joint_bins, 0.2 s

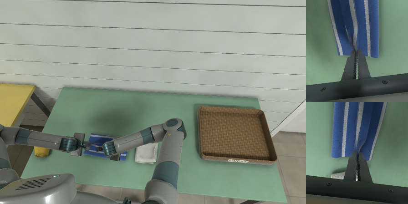R joints 73 13 -110 118 42 -88 25, 487 8 66, 39 -2 -92, 92 -2 39, 4. L joints 72 51 -111 131 32 -73 4, 489 237 67, 39 -1 -92, -92 2 -39, 5. Torso joints 812. Base. Camera 40 -259 1228, 58 8 -81, 11 -99 -2

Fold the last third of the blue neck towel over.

123 127 124 127 119 127 131 0 121 128 127 126 119 130 131 0 128 128 128 128
